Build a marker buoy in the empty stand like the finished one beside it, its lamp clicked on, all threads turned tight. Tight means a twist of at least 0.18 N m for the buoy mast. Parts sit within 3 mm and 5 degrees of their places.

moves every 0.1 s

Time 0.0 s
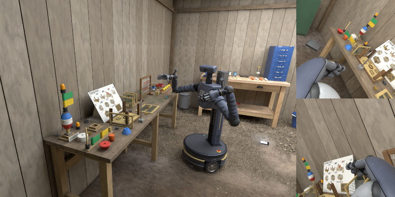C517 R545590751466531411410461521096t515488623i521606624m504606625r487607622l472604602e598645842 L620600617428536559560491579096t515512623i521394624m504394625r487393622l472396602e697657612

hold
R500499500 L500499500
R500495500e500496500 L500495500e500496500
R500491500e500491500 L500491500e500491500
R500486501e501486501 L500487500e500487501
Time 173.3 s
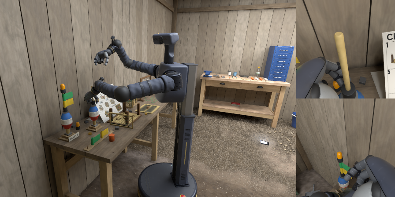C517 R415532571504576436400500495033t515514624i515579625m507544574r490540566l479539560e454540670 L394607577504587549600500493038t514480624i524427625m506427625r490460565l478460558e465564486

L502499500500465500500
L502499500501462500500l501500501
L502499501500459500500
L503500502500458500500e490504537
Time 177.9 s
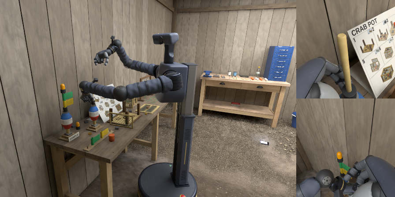C517 R415532571504576436400500495033t515514624i515579625m507544574r490540566l479539560e454540670 L393607577533587537575500433022t515473624i524435626m507436625r490458556l478458551e461568501

L501500500500495500500t500503500i500497500m500496500
L501500499500490500500t500506500i500493500m500492500r500501502l500501501
L501500498500482500500t500508500i500493500m500492500r500500504l501502503
L502500498500475500500t500505500r500501503l501502506e506489472
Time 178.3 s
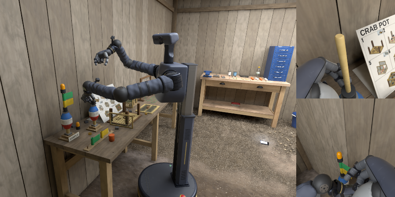C517 R415532571504576436400501495033t515514624i515579625m507544574r490540566l479539560e454540670 L393607577525587543586500450036t515479624i524428626m507428625r490459559l478460553e463568495

L503500498500471500500r500501506l500501504
L504500499500470500500l500500502e505489481
L504500500500470500500r500501505l500500502e505503489
L503499501501468500500r500500502e502508498
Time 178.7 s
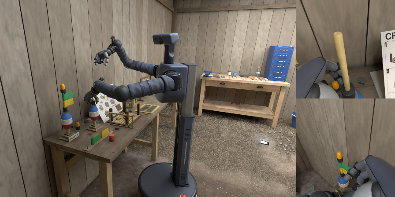C517 R415532571504576436400500495033t515514624i515579625m507544574r490540566l479539560e454540670 L394607577505587549600500491038t515480624i524427626m507426625r490460564l478460557e465564486

L502499500501466500500r500500502
L502499501500463500500l501500501
L503499501500459500500l501500501
L503499502500458500500e490503535
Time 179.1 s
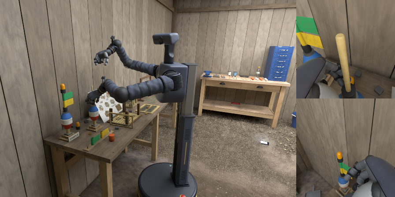C517 R415532571504577436400500495033t515514624i515579625m507544574r490540566l479539560e454540670 L394607577478586545589500545038t515480624i524427626m507426625r490460566l479460558e464567492

L503500502500459500500l500500501
L502500502499464500500l500501501
L502500502499472500500
L501500501500483500500
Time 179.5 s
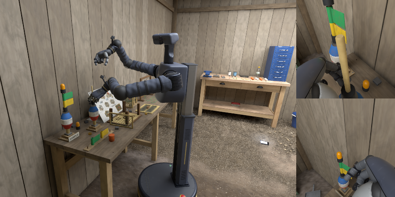C517 R415532571504576436400500495033t515514624i515579625m507544574r490540566l479539560e454540670 L394606577459586530560500580038t515480624i524427626m507426625r490460566l478461559e460569508

hold
hold
hold
L500500499499500499500t500499500i500503499m500501500
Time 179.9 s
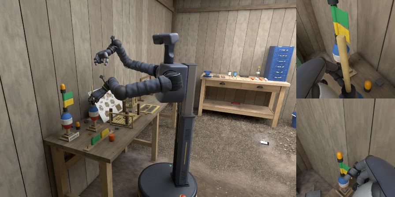C517 R415532571504577436400500495033t515514624i515579625m507544574r490540566l479539560e454540670 L394607577459586529558500582038t515480624i524427626m507426625r490460566l478461559e460569510

L499500499t500496500i500506499m500505500
Li500506500
Lt500496500m500505500
Lt500496500i500504500m500505500
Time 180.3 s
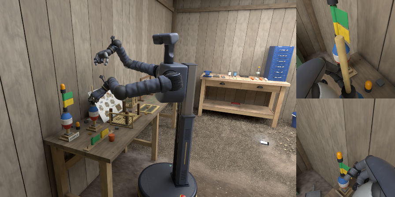C517 R415532571504576436400500495033t515514624i515579625m507544574r490540566l479539560e454540670 L394607577459587528557500582028t515476624i524433625m507432625r490460566l478461559e460569510

Li500505500m500505500
Lt500496500i500505500m500505500
L501500500500501500500t500499500i500505500m500505500
L500500499500505500500t500501500i500500499m500505500e500496493
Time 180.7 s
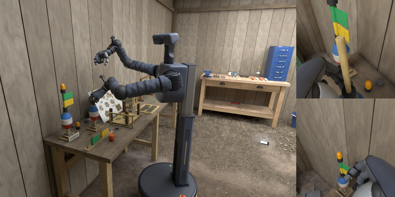C517 R415532571504576436400500495033t515514624i515579625m507544574r490540566l479539560e454540670 L394607577460587529559500581023t515475625i524437626m507437625r490460566l478461559e460569510

L500501499500510500500t500493499i499504499m499503499
L499500498500518500500t502477493i498510496m499507496r500500498l501499498
L499501498500526500500t503465487i497516495m499512494r500500497
L497500498501534500500t502471489i498514495m500511495l501499497e507496462
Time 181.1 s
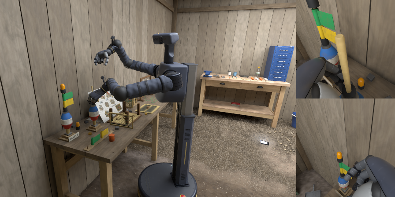C517 R415532571504576436400500495033t515514624i515579625m507544574r490540566l479539560e454540670 L394607577470587539580500560019t516472624i523437625m506438625r490460564l479460558e462568501

L497500498501540499500t502470489i498516495m500513495r500500497
L497501498500542499500t503467487i498518493m499515493r500500497l501500498
L497501500500542500500t503465485i497520493m499517492l500500498e507492476
L497501500501538500500r500500497l500500498e502487487
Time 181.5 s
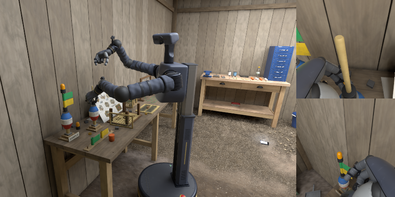C517 R415532571504577436400500495033t515514624i515579625m507544574r490540566l479539560e454540670 L394607577499587549600500503018t515472624i525438625m507438625r490460561l479460555e465565488

L497501500501533500500l500500498
L496501500501530500500
L497501501500530500500i496519492r500499497l500499498
L497500502500530500500
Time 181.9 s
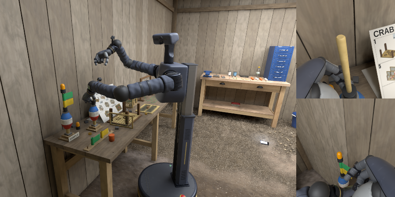C517 R415532571504577436400500495033t515514624i515579625m507544574r490540566l479539560e454540670 L393607576520587545592499460018t515472624i525438626m508438625r490460558l478459553e464564489

L498500502501529500500
L499500502501525500500t505465484r500499499l500499499
L500500501500518501500
hold
